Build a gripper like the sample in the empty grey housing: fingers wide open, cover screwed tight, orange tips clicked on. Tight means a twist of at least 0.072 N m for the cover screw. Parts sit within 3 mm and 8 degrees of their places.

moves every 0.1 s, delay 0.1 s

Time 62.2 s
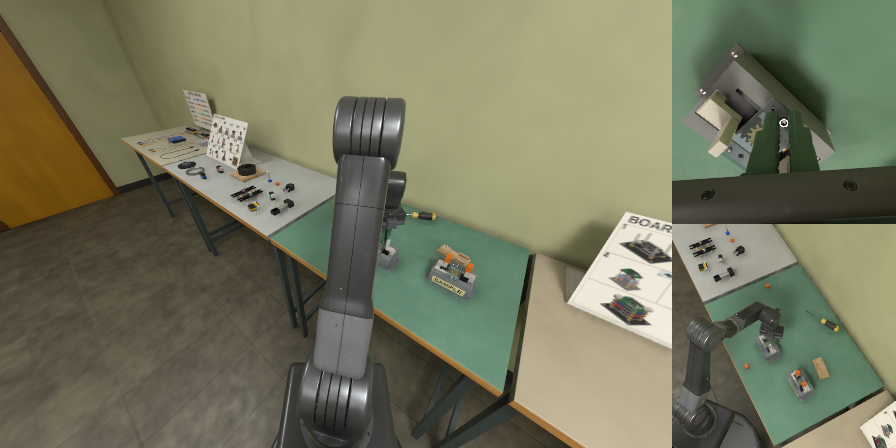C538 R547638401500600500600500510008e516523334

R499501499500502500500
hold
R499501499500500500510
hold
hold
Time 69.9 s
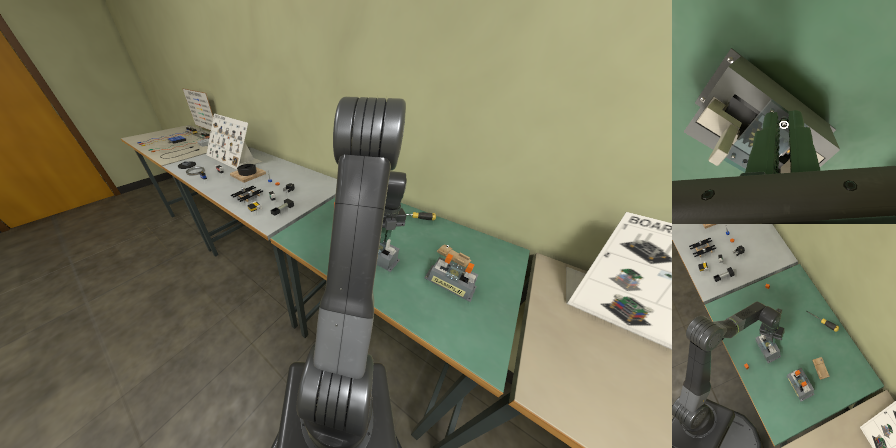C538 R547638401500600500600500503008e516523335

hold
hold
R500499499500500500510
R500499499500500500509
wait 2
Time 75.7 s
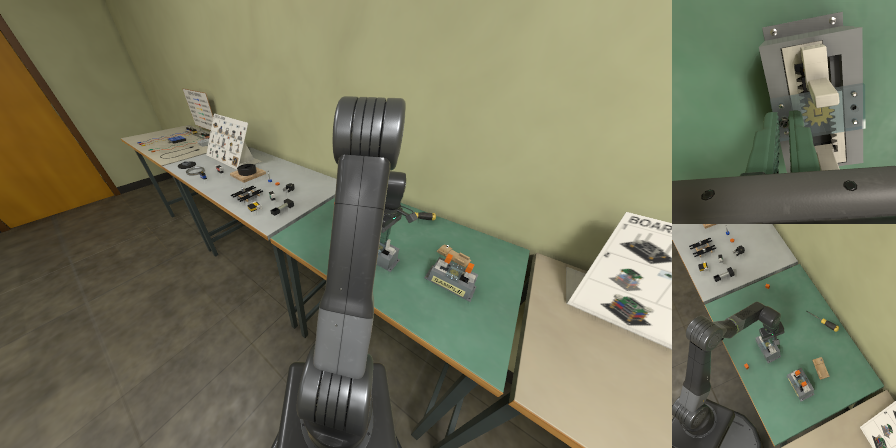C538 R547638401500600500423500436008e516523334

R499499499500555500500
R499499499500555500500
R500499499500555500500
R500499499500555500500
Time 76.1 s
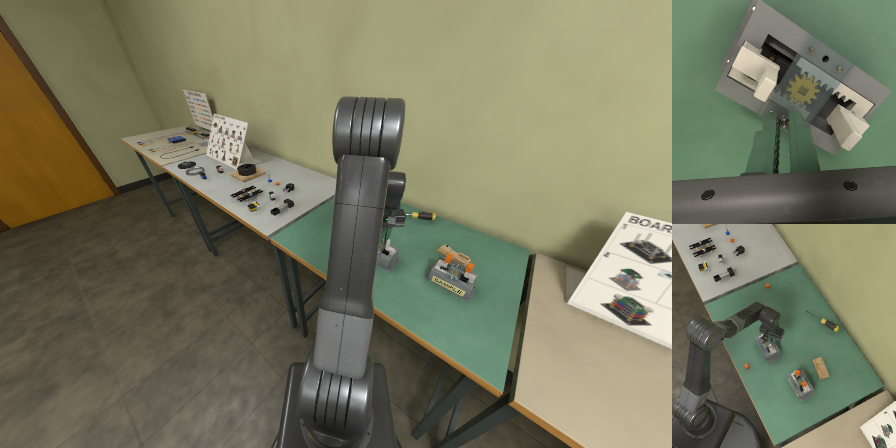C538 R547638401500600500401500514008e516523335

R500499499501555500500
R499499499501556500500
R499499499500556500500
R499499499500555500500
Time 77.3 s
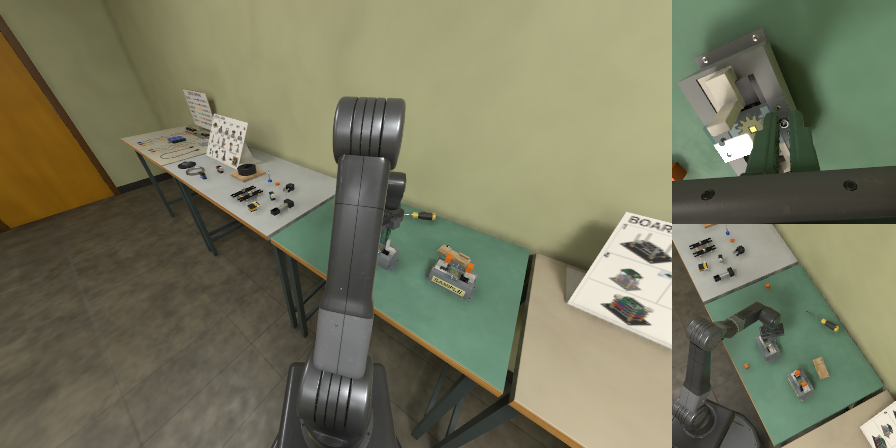C538 R547638401500600500588500547008e516523334

R500499499500543500500
R500499499500520500500
hold
hold
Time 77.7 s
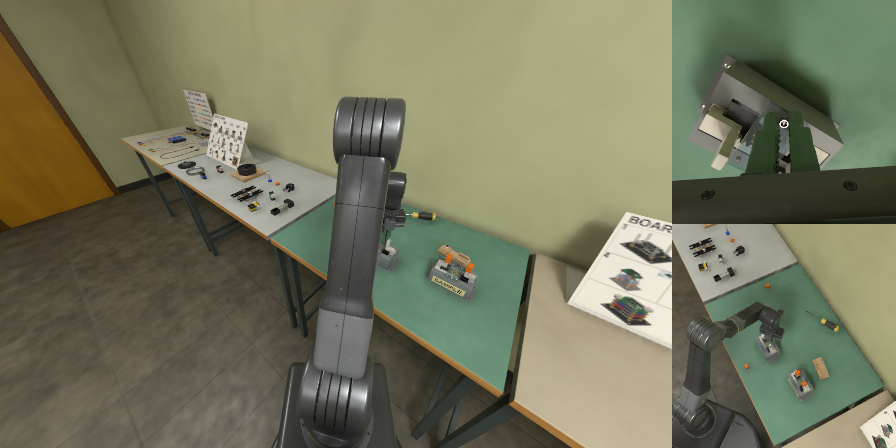C538 R547638401500600500600500499008e516523335

R499499499500500500510
R499499499500500500509
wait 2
R500499499500496500500
R500499499500477500500
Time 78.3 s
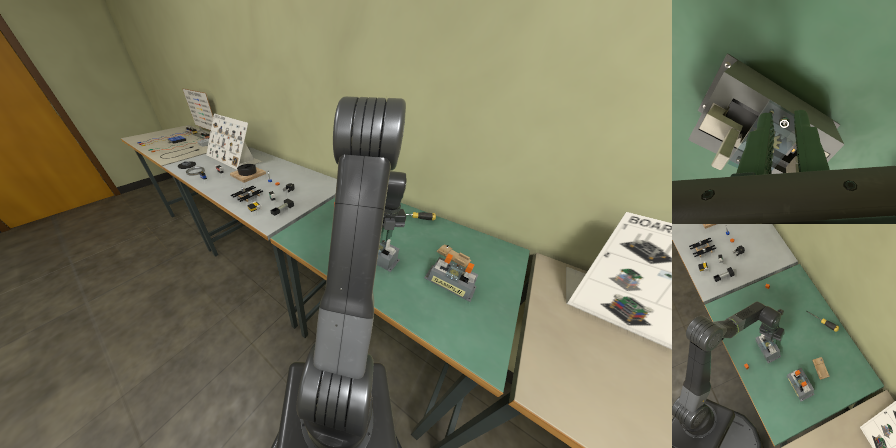C538 R547638401500600500600500499017e516523335

R500499499500456500500
R499499499501447500500
R499499499501445500500
R500499499500445500500
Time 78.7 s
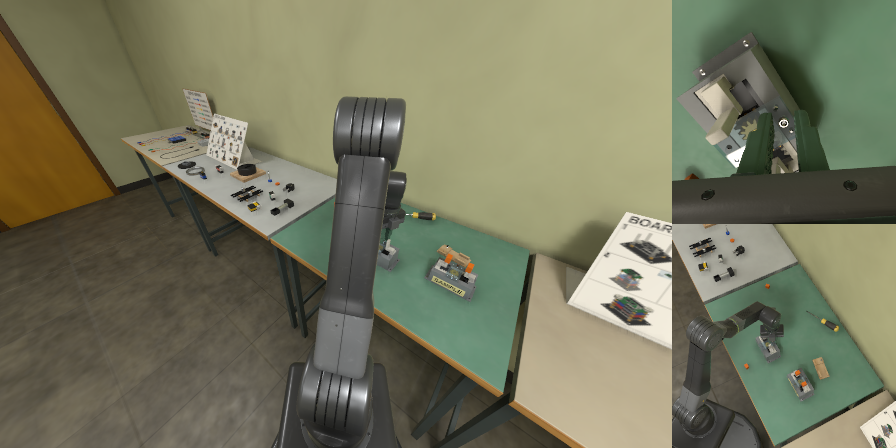C538 R547638401500600500586500552017e516523334

R500500499500445500500
R500500499500445500500
R499499499500444500500
R499499499500444500500
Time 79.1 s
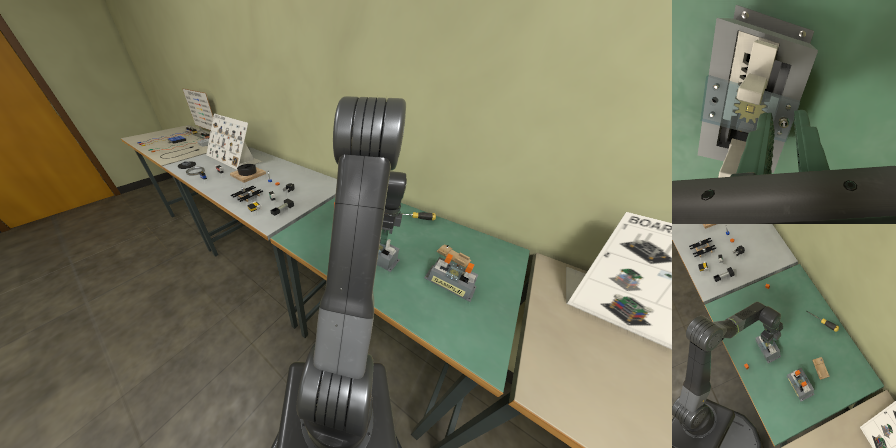C538 R547638401500600500509500600017e516523335

R500499499500445500500
R500499499500445500500
R500499499500445500500
R499499499500445500500
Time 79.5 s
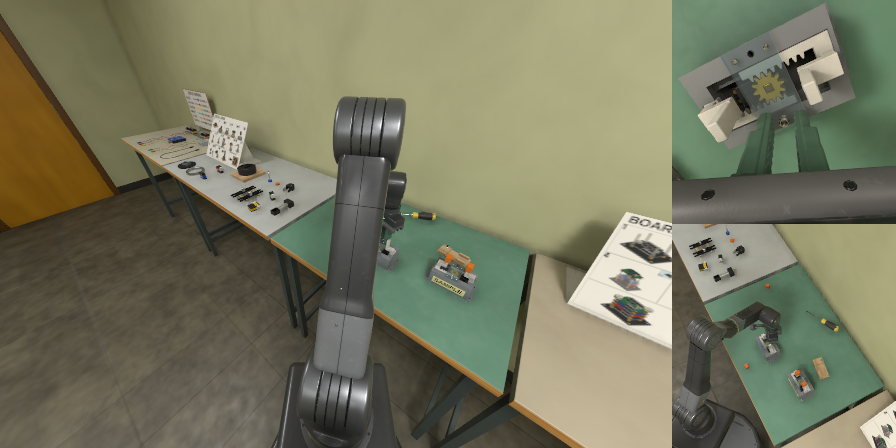C538 R547638401500600500439500580017e516523335

R499499499500445500500
R499500499500445500500
R500500499500445500500
R500499499500445500500
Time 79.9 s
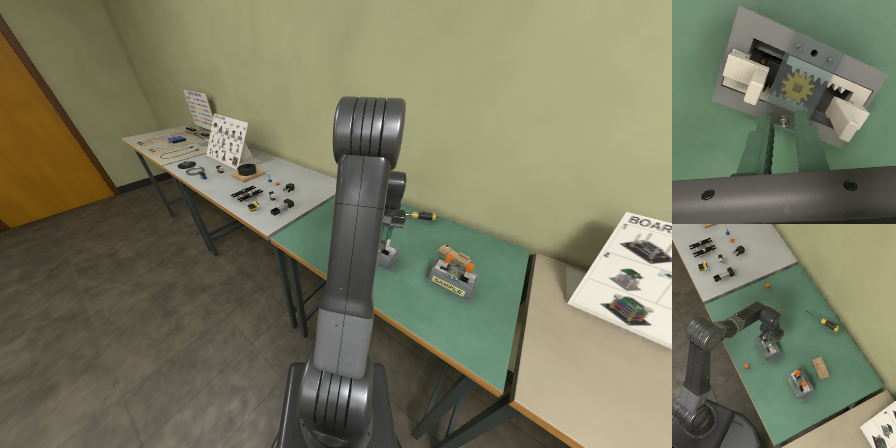C538 R547638401500600500400500509017e516523335

R500499499501445500500
R500499499501444500500
R500499499500444500500
R499499499500445499500
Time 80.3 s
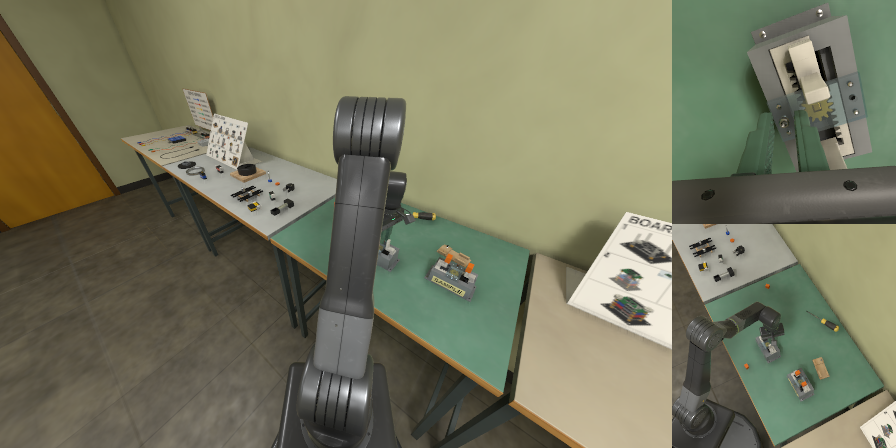C538 R547638401500600500427500432017e516523334

R499500499500445500500
R499499499500445500500
R500499499500445500500
R500499499500445500500
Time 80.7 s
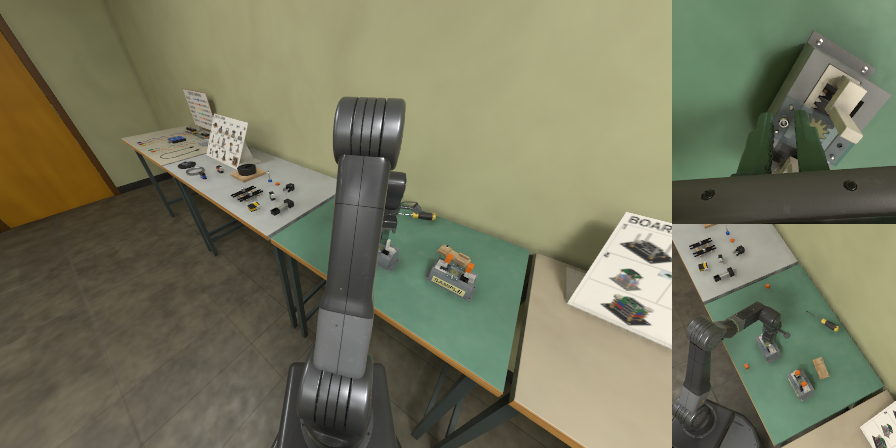C538 R547638401500600500502500400017e516523335

R500499499501445500500
R499500499501445500500
R499499499500448500500
R500499499500468500500
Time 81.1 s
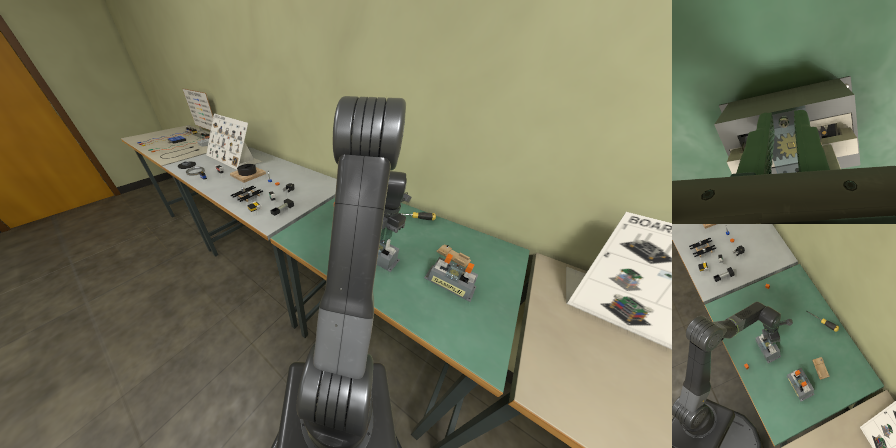C538 R547638401500600500582500442017e516523335

R500499499500489500500
hold
R499499499500500500483
hold
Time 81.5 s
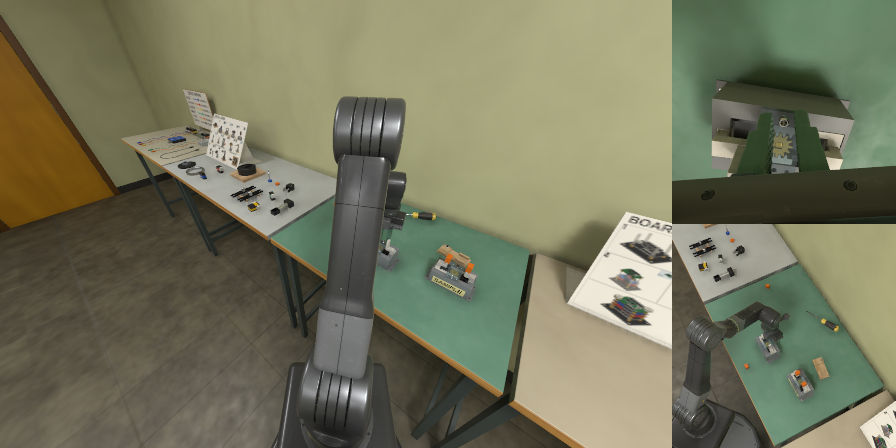C538 R547638401500600500591500459017e516523334

hold
hold
R500500499500504500500
R500500499500523500500
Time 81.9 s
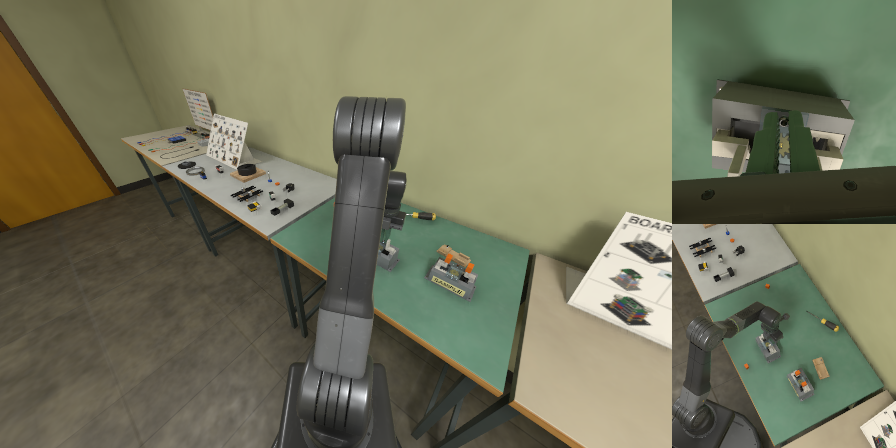C538 R547638401500600500591500459008e516523335

R500500499500544500500
R500500499500554500500
R500500499500555499500
R500500499500555499500
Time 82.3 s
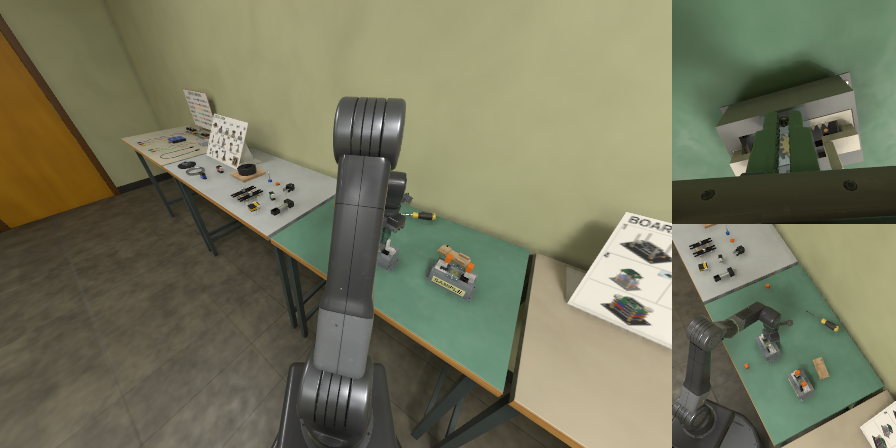C538 R547638401500600500547500412008e516523335

R500500499500555500500
R500500499500555500500
R500500499500555500500
R500499499500555500500
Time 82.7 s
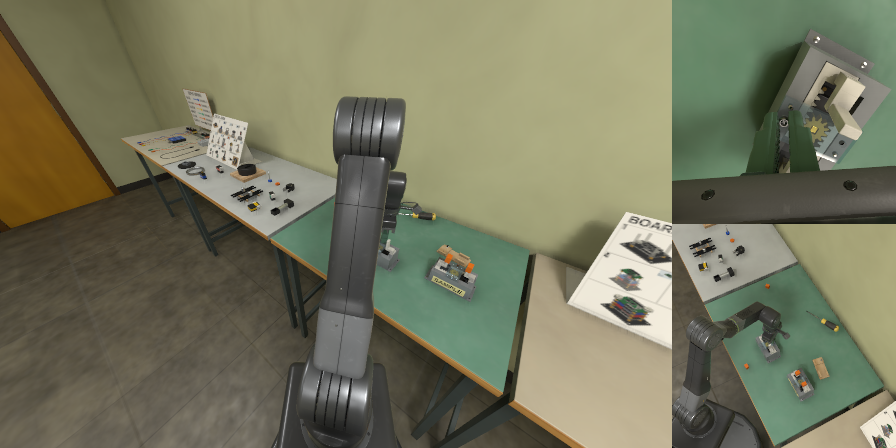C538 R547638401500600500476500403008e516523335

R500499499500556500500
R500499499500556500500
R500499499500555500500
R500499499500555500500
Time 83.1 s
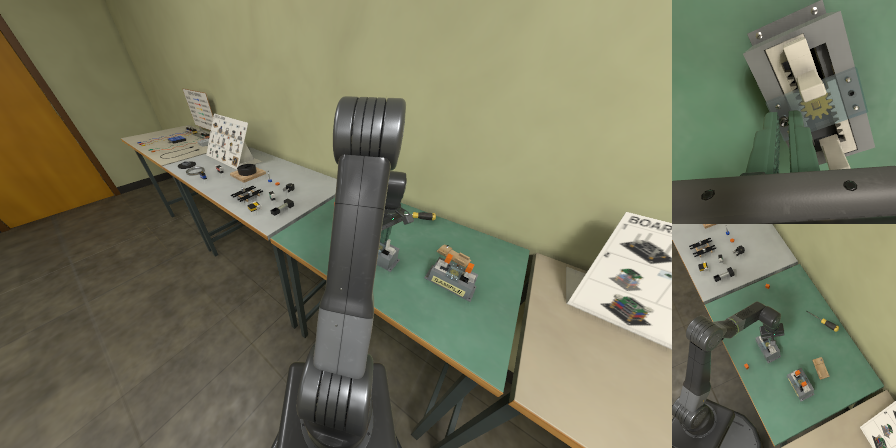C538 R547638401500600500412500453008e516523334

R500499499500555500500
R500499499500555500500
R499499499500555500500
R499499499500555500500
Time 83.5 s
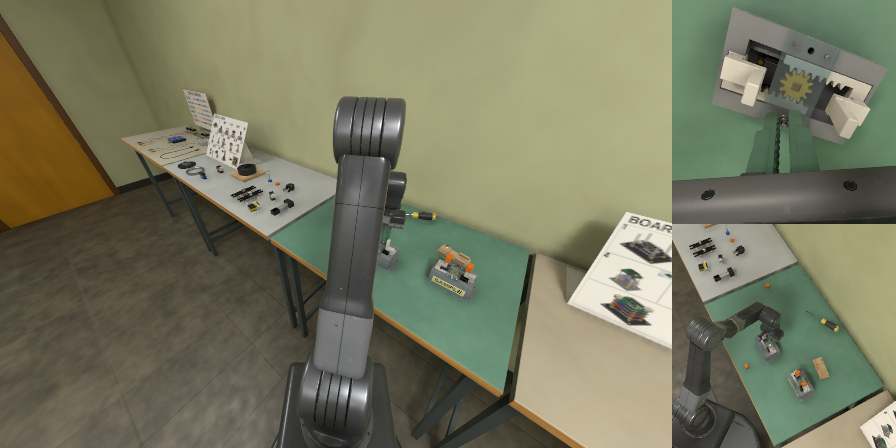C538 R547638401500600500406500534008e516523334

R499499499500555500500
R499499499500556500500
R499499499500556500500
R499499499500555500500
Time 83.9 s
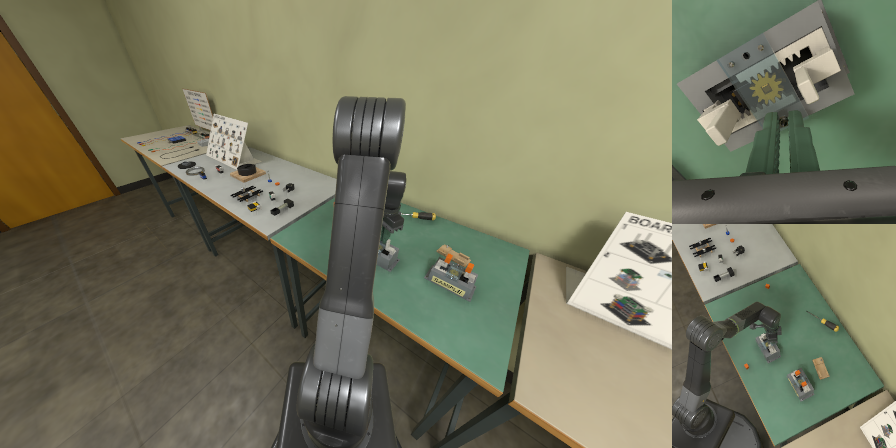C538 R547638401500600500463500593008e516523334

R499499499500555500500
R499499499500555500500
R499499499500555500500
R499499499501555500500
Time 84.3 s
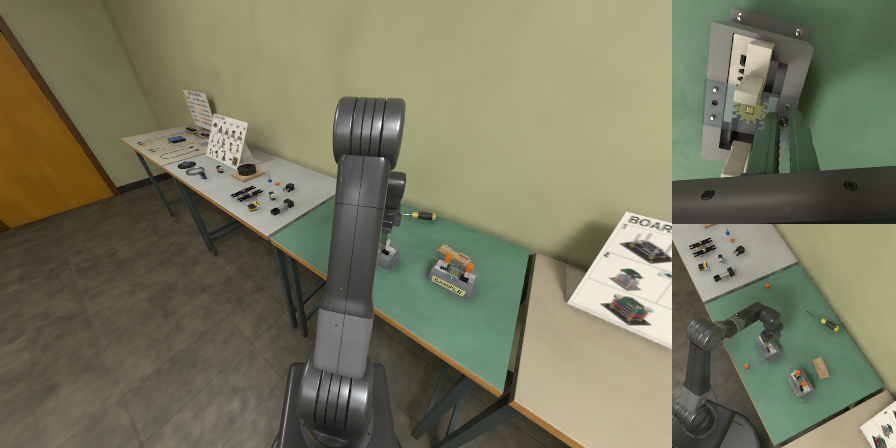C538 R547638401500600500544500590008e516523335

R499499499501555500500
R499499499500556500500
R499499499500552500500
R499499499500532500500
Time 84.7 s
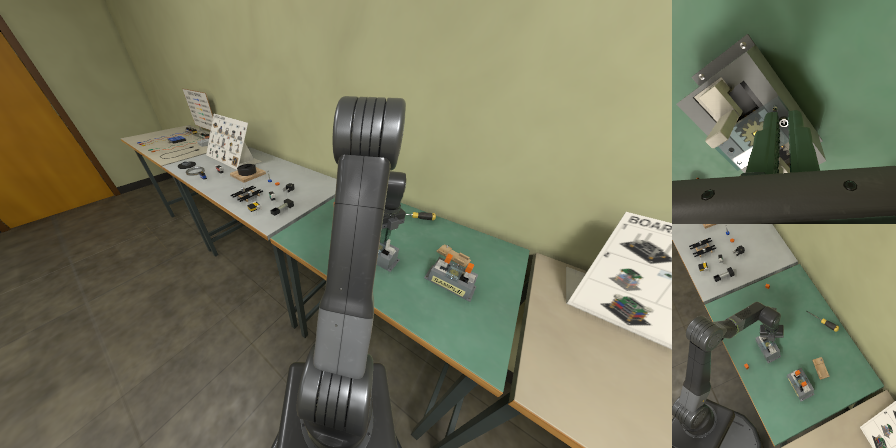C538 R547638401500600500596500527008e516523334

R499499499500511500500
hold
hold
R499499499500500500510
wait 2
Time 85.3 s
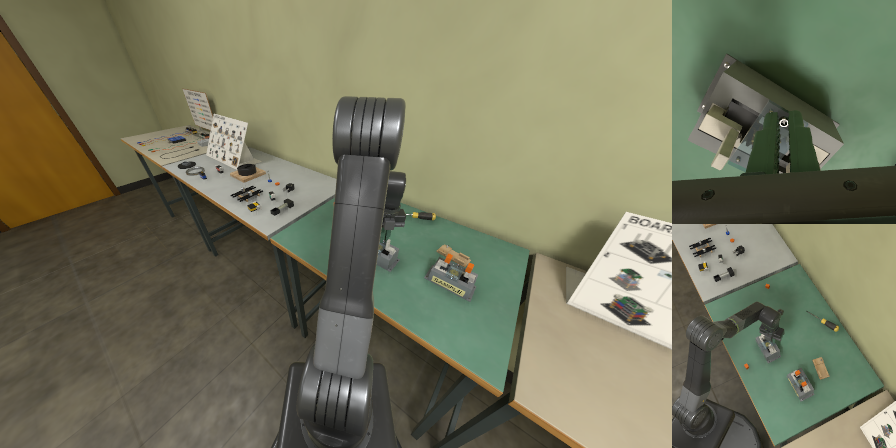C538 R547638401500600500600500499008e516523335

hold
hold
R500499499
R500499499500496500500
R500500499500477500500
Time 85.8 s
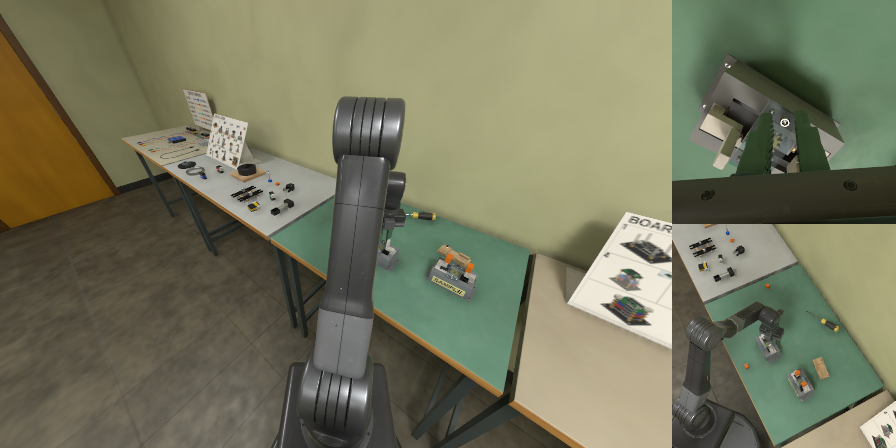C538 R547638401500600500600500499018e516523335

R500500499500456500500
R500500499500446500500
R500499499501445500500
R499499499500445500500
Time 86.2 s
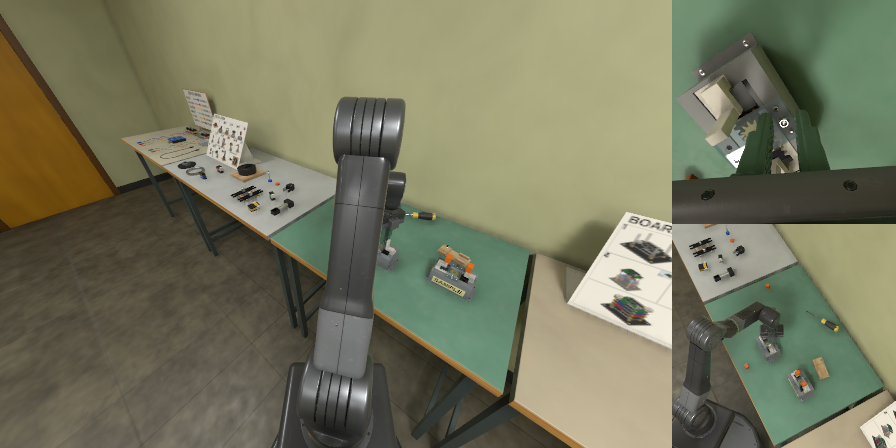C538 R547638401500600500585500552018e516523335

R499499499500445500500
R499500499500445500500
R500499499500445500500
R500499499500444500500
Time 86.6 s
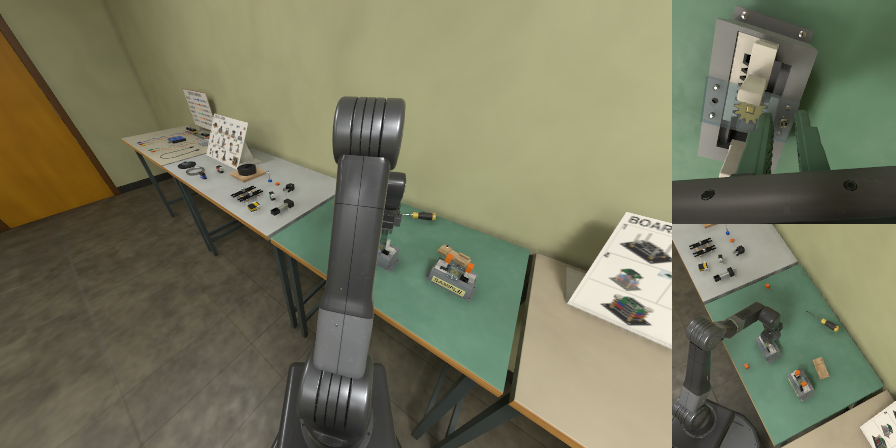C538 R547638401500600500519500598018e516523334

R500499499500444500500
R500499499500445500500
R499499499500445500500
R499500499500445500500
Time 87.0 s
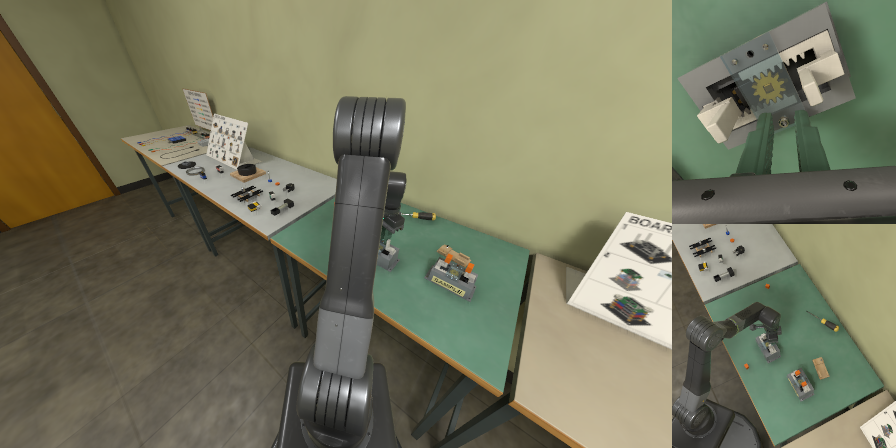C538 R547638401500600500439500580018e516523334

R499500499500449500500
R500499499500468500500
hold
hold
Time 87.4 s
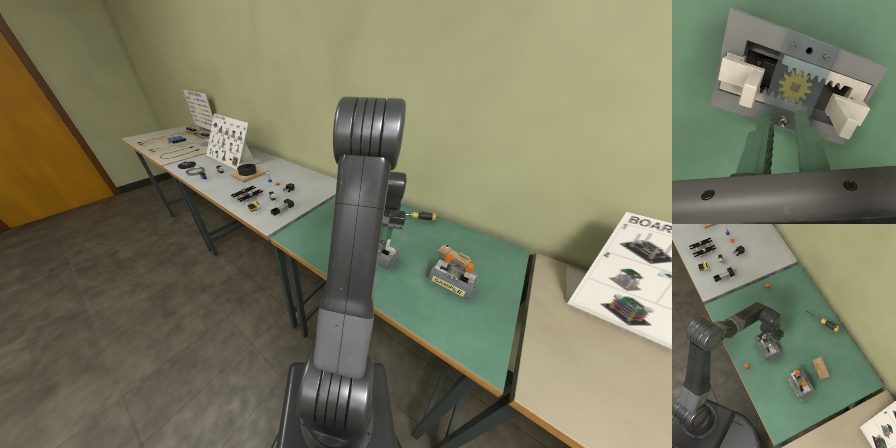C538 R547638401500600500403500523018e516523335

R499499499500500499482
hold
R500499499500500500500
hold
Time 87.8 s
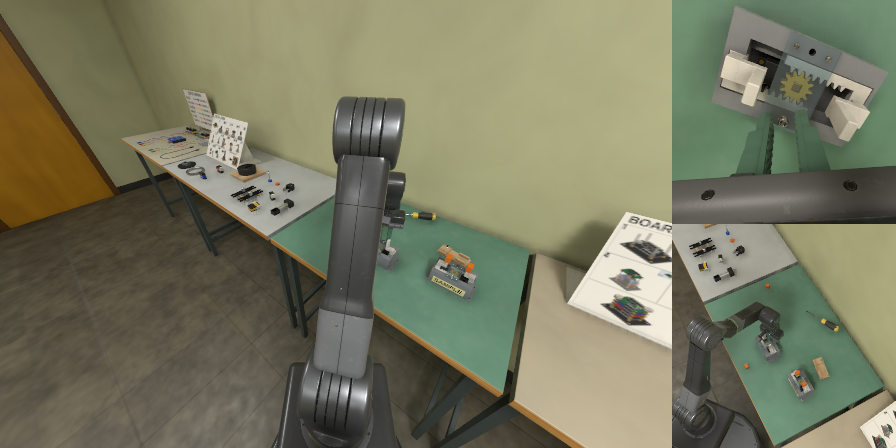C538 R547638401501600500402501521018e516523335

hold
hold
R499500499500504500500
R499500499500523500500
R499500499500544500500
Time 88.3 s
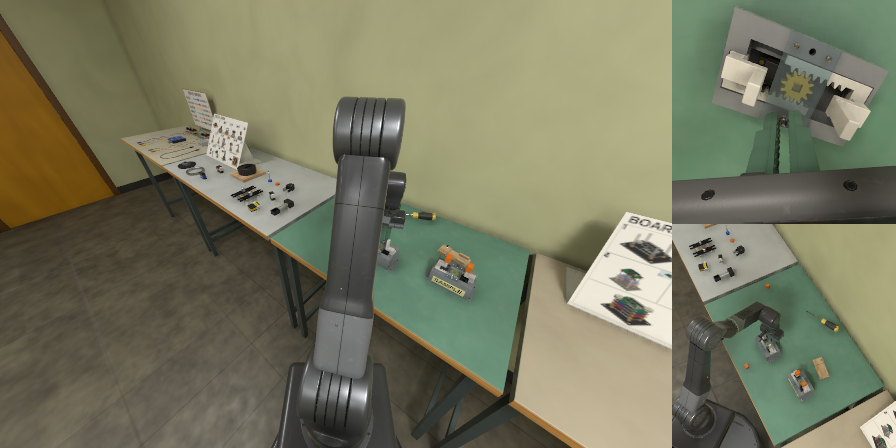C538 R547638401500600500404500528008e516523335

R500500499500553500500
R500499499501555500500
R500499499501555500500
R499499499500555500500
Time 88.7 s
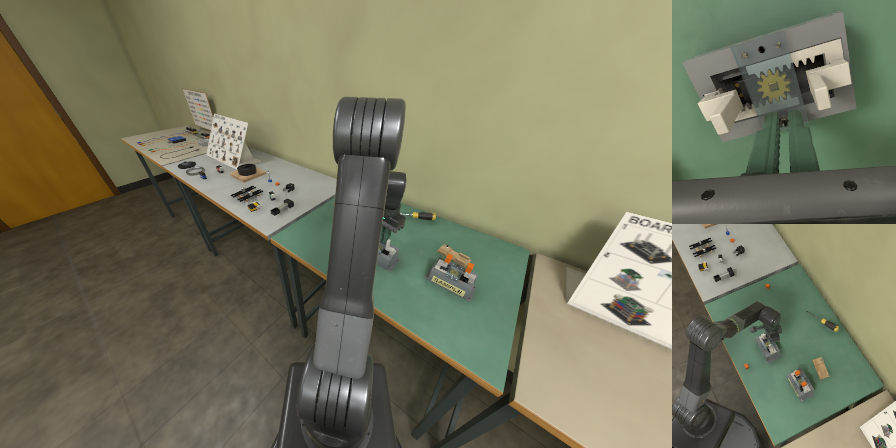C538 R547638401500600500444500583008e516523335

R499499499500555500500
R499499499500556500500
R500499499500556500500
R500499499501555500500
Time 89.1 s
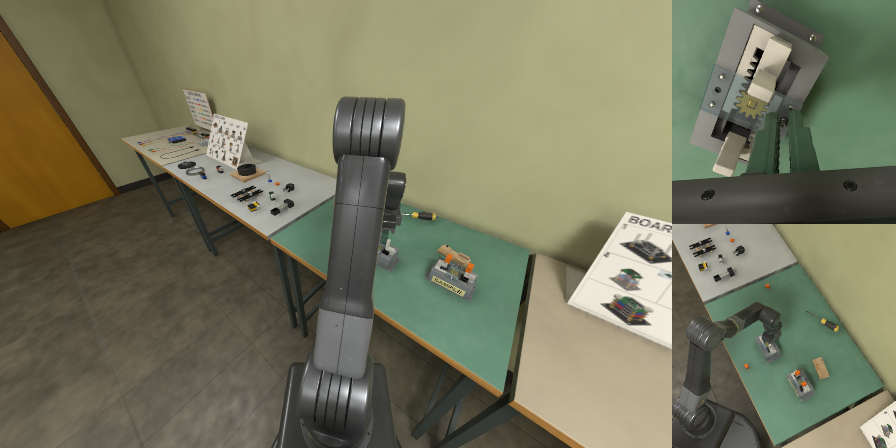C538 R547638401500600500524500597008e516523335

R500499499501555500500
R500499499500556500500
R499499499500556500500
R499499499500551500500
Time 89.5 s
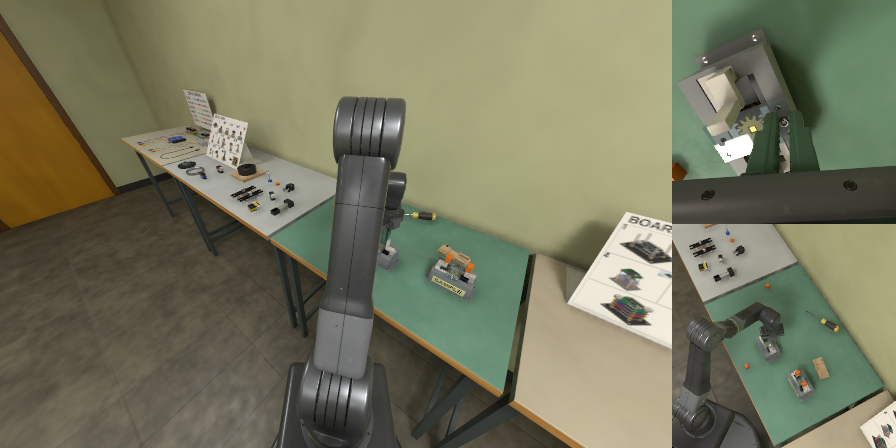C538 R547638401500600500593500537008e516523335

R500499499500532500500
hold
hold
hold
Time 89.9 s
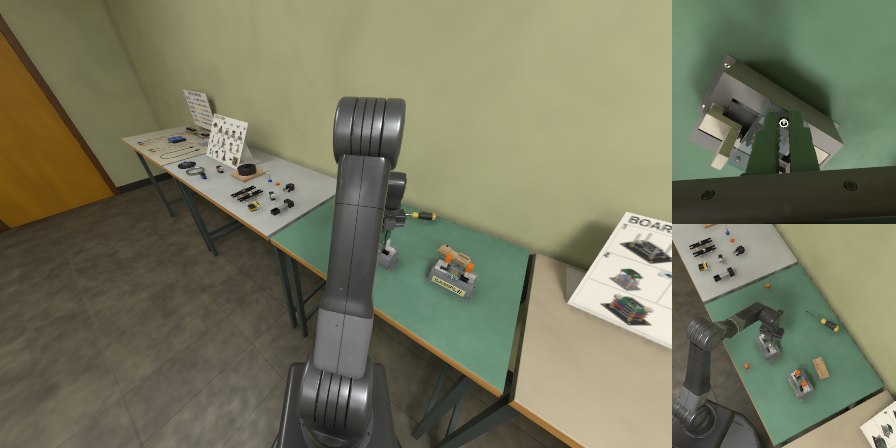C538 R547638401500600500600500499008e516523335

R499499499500500500510
hold
hold
hold
R500500499
